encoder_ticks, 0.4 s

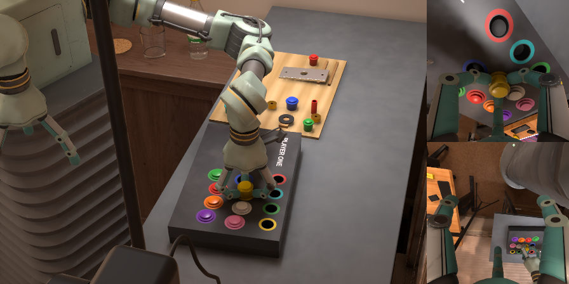R joints 103 42 -71 138 -107 125 146, 305 -170 274, 0 0 -100, 0 100 0, 142, tips 0 -82 147, 71 41 147, -71 41 147. L joints 70 34 -73 95 -146 119 30, 519 176 58, 0 0 -100, 98 22 0, 30, tips 0 25 132, 18 -10 132, -20 -11 132. Torso joints 409. Base. Camera 1208 -625 1022, -55 57 -61, 74 67 -5
3220,2528,1235,3617,833,3470,3709,142,0,-82,147,71,41,147,-71,41,147,2846,2434,1213,3131,386,3397,2394,30,0,25,132,18,-10,132,-20,-11,132,409,0,0,2048

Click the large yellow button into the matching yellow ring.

3220,2528,1235,3617,833,3470,3709,142,0,-82,147,71,41,147,-71,41,147,2843,2434,1213,3130,385,3394,2395,36,0,27,132,22,-12,132,-22,-12,131,409,0,0,2048
